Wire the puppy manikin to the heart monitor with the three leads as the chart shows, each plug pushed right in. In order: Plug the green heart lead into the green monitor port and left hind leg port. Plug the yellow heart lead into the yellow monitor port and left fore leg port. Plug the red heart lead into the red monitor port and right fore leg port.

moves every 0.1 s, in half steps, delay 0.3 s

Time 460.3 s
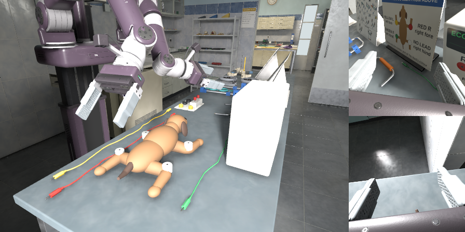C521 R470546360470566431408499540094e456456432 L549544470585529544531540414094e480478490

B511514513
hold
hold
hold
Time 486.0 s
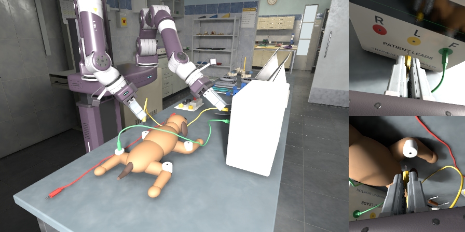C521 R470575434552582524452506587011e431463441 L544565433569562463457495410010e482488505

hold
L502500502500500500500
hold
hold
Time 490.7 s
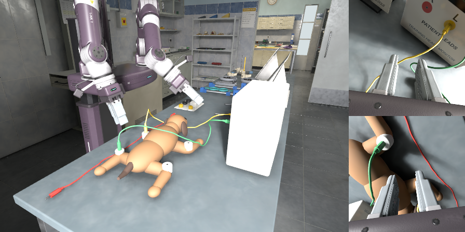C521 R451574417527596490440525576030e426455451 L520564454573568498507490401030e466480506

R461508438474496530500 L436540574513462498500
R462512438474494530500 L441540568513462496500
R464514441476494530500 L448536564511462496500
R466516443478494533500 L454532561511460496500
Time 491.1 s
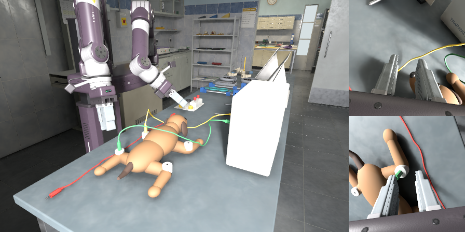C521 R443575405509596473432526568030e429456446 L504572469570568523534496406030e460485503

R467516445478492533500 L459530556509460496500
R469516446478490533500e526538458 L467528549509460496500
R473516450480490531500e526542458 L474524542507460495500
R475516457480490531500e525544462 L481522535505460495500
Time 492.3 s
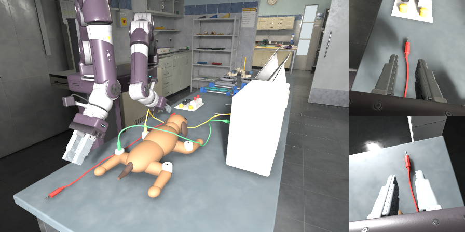C521 R427585377467572439412500547030e440476426 L488587493539557572588500453030e462502495

hold
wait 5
R485520483500500500496 L514510521500498500495
R472542462 L526520537
R473546458 L525526541
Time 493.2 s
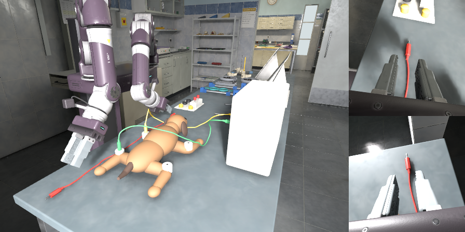C521 R427586376467571438411500546030e440477426 L489588494538558572588500453030e462502496

R479536468 L519526540
R486528477 L516524535
R489522484 L511520528
R494514491 L507512516
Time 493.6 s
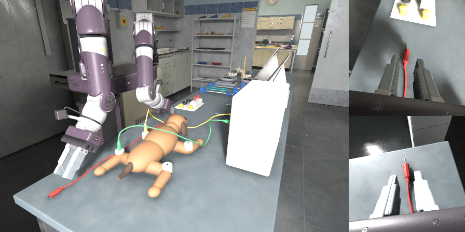C521 R422594369467571438412500547026e437486419 L493593500538557573589500454025e466503497

R498508498 L503506507
hold
hold
hold
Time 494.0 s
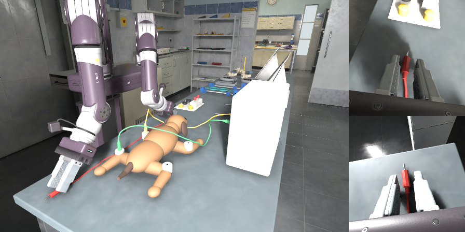C521 R420599366467571438411500546026e435490416 L496596505538557573589500454025e468504498

R500500502500500500474 L500500502500500500475
hold
R500500498
hold
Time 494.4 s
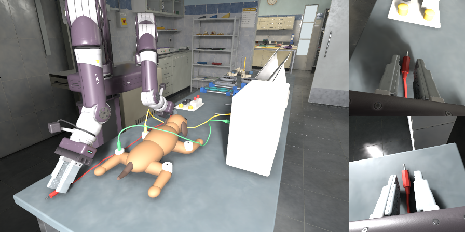C521 R420599366467571438411500547022e435490416 L495597505538557573589500454025e468505497

R500490502501502494500 L500492500500504500500
R501474504502506488500 L502478500498510500500
R509448508504508480500 L504462499498518502500
R520426514505510470500 L507448495495528503500
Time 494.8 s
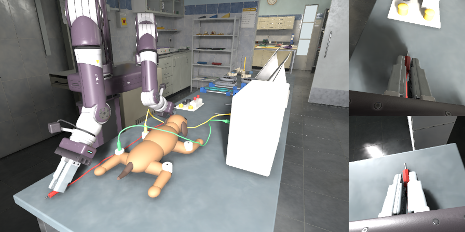C521 R420599366467571438411500547011e435489417 L496597505538557573589500454010e467504498

R533416520506510465500 L512440490495534503500
R544416524509506463500 L515440484493534503500
R558420529511502461500 L520444479491532502500
R571424535513498462500 L525444474489532502500
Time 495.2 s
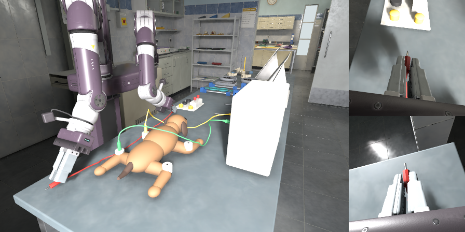C521 R423587367476578442416514552011e431474424 L497588503548560564580500440010e464492502

R582428541515496462500 L530446471489532502500
R591434545517492462500 L535448466487532502500
R595444548521488465500 L540452461486532499500
R600450551522486467500 L545454453484532499500
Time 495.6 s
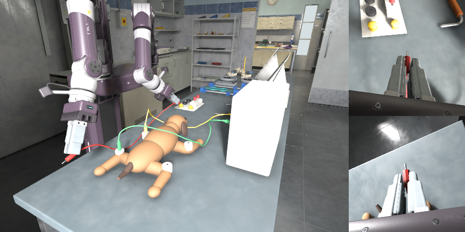C521 R437571373498585448423532555011e429459438 L502576498560565546563497422010e463480510

R602460553524484470500 L550458448486532497500
R604466554527482474500 L555462443486534497500
R604474556531482477500 L560468440489534496500
R599482557532482479500 L562472436489534494500
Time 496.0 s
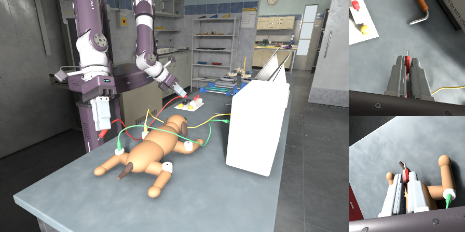C521 R457560383522589461428542555011e429452445 L511566489568569524543489411010e465471517

R594490554532482481500 L567478435492534490500
R588496553533482484500 L567484435496534491500
R582504552535482488500 L564492437498536489500
R577512549536482490500 L562498438500536490500
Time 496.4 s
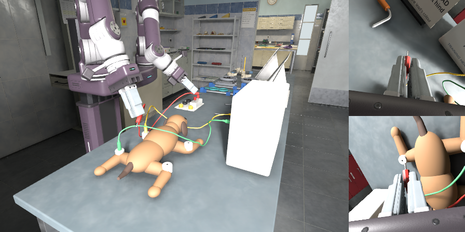C521 R478556394539591484428541555011e435452444 L524560476573568502520481404010e470470519

R569520545538484493500 L559504444502534488500
R561526544538486495500 L556508447504534489500
R554534540537488499500 L549512452506534489500
R546542537538488501500 L544516459508534489500
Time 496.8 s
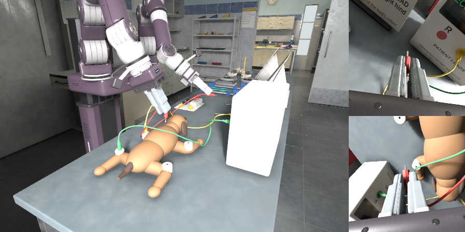C521 R494558404546588512423532556011e443458437 L538559462576563484494482402010e476475517

R537550531538490503500 L539520466510532490500
R526556525538492503500 L534524472512532490500
R516556521534494504500 L524524478512528492500
R507548516528496505500 L516520489509522494500
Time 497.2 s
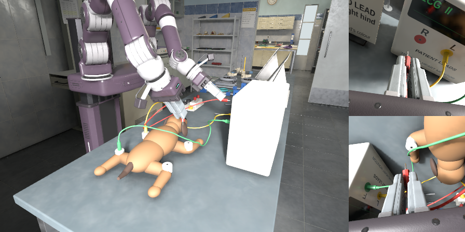C521 R505566411543581539418517555011e453472428 L548562452575558469470489405010e482481514

R502536511518500503500 L511512494507514495500
R499522506508500501500 L509506498
R499510504 L506500499500502500500
hold
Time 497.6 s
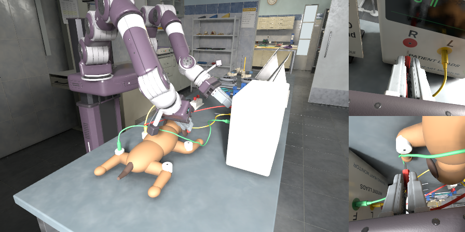C521 R508577414538571559416501554011e458488421 L553566447572557461453499412010e486486514

hold
hold
R498504502503500494500
R498510502506500491500
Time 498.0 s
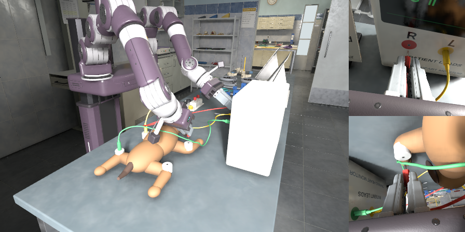C521 R509579415538570560416500554011e458489420 L555567447571557460451500413010e487486514

R498510500505500495500
R503506496
R506502489
R509498481
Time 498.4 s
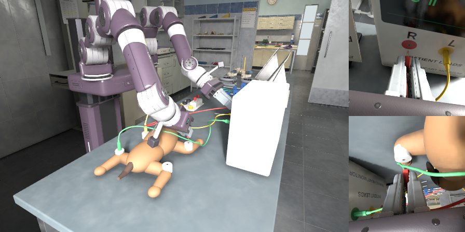C521 R508581414541567562416501554011e457492418 L555567447571557460451500413010e487486514

R511498476
R511502476
R509506481
R506504489
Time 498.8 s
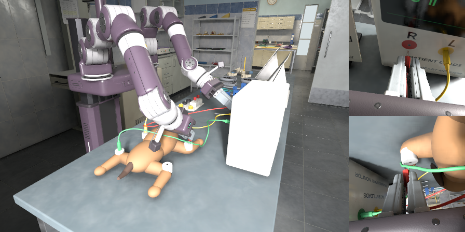C521 R510581410540567562416501554011e458496417 L555567447571557460451500413010e487486514

R500490502
R493478517
R487478528
R486484534500500500500
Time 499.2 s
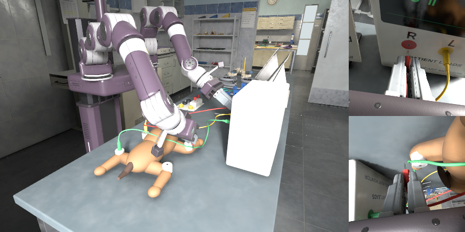C521 R511581407541567562416501554011e458499416 L555567447571557460451500413010e487486514

R486490530
R490494523
hold
R499498506
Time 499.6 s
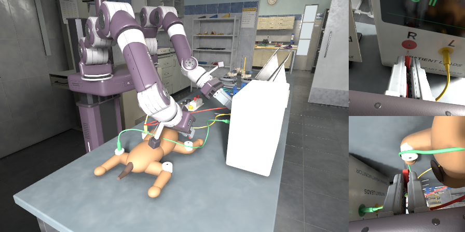C521 R509579413541567562416502554011e457492418 L555567447571557460451500413010e487486514

hold
hold
R499500504498500502500 L502494500
R499502504495500503500 L505492497500500502500
R499504504495500505500 L504494499
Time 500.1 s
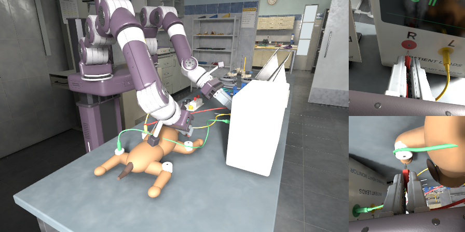C521 R509579414541567562416501554011e457491419 L555567447571557460451500413010e487486514

R499506504495500505500
R499506504 L504498501
R498508502 L506498499
R498510502 L511498498
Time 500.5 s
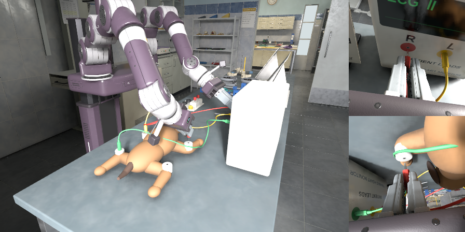C521 R509580414539570560416500554011e458490420 L556566446571558460451500413010e488486513

R500512502 L511498496
R500514502 L513498494
R499520504 L518496493
R499526504 L522496490
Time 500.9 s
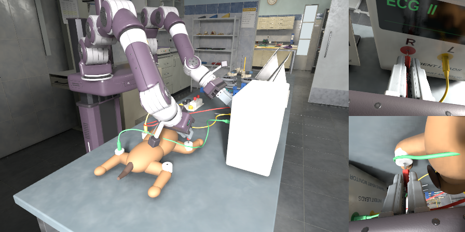C521 R509582414538570560416500554011e458492419 L558566445571558460451500413010e489487512

R500528502 L523496488
R500528502 L521496487
R501518504 L516496491
R501508504 L505496497
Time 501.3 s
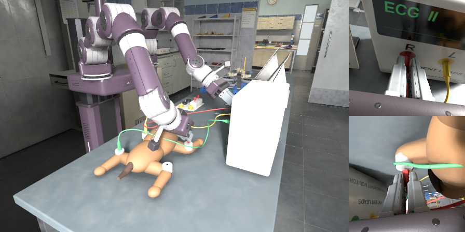C521 R508585414540570560416501554011e459495418 L560566444570559460451500413010e491488511

R501500504 L498496502
R501498504
L498496502
hold
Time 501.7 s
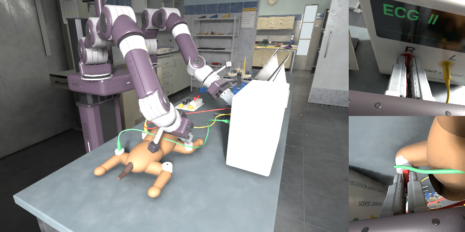C521 R509585414538570560416500554011e459495418 L560566444571558460451500413010e491488511

hold
R499498504498500500511 L498496502500502500512
hold
hold
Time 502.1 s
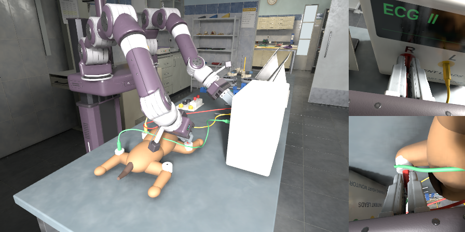C521 R509585414538570560416500554011e459494419 L560566443571558460451500413010e490488511

hold
R495490495 L495494507
R486478485 L486486512
R473462471 L472476517
R459450458 L461466523
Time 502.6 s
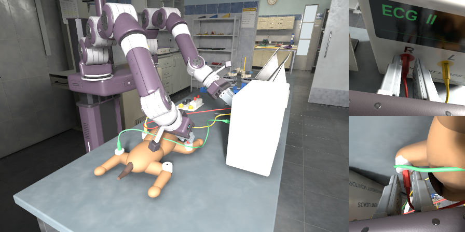C521 R509585414538571559416500554022e459493419 L560566443571558460451500413022e490487512

R446446451498496502540 L457460527500498500540
R438448450493492503540 L454458528500498500540
R432454451489488506540 L454462530502500500540
R425462452484482509532 L454464530502500500539
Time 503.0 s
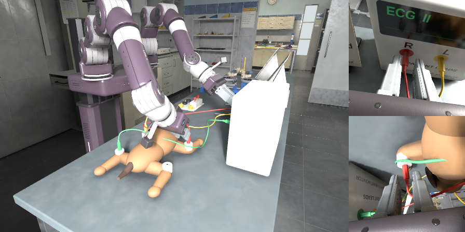C521 R502577407538571559416501554024e452489416 L554561447571558459451500413022e485480516

R419474453484480509500 L452470530
R415486456484482509500 L448474531
R421496463486484508500 L450482529
R436504474491490506500 L459490525
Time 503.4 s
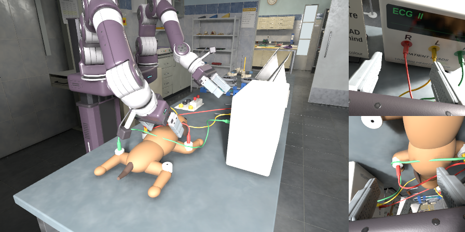C521 R487568396530578556411501545094e445484415 L544553452571558460451500413094e478472522

R458508486 L474496518
R481504494498498502500 L490498510
R496500501
hold
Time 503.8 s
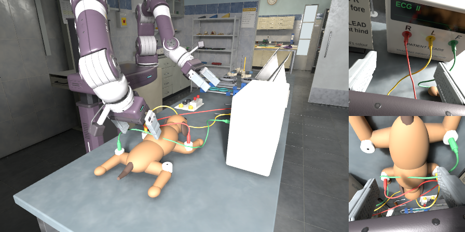C521 R472568388521583552407501537094e440483413 L534549457571558460451500413094e473467526

hold
hold
hold
hold
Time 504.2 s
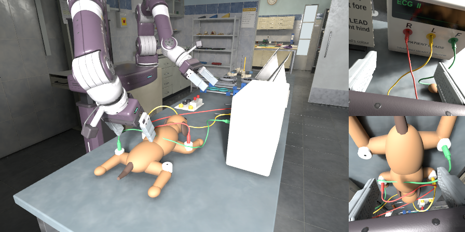C521 R471569388521583552407501537094e439483413 L534549458571558460451500413094e473467527

hold
hold
hold
hold
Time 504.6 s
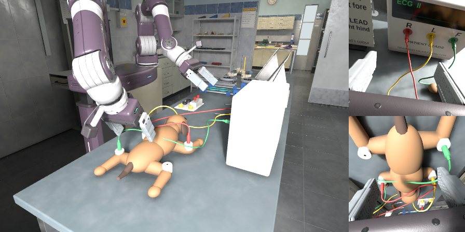C521 R471569388521583552407500536094e439483413 L534549458571558460451500413094e473467526

hold
hold
hold
hold
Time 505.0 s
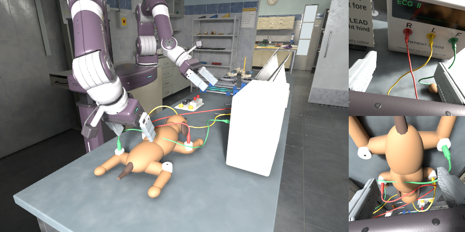C521 R471569388521583552407500536094e439483413 L534549458571558460451500413094e473467526

done
